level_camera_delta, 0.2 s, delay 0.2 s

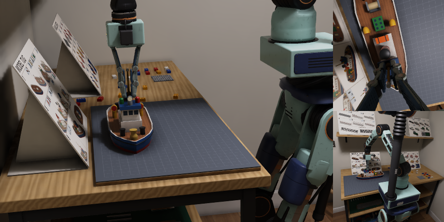R -116 354 1439, 0 100 0, 99 0 14, 12. Base. Camera 1321, -1 28 96, 100 4 0

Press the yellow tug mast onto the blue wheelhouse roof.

R500506500500500500488 B500500500
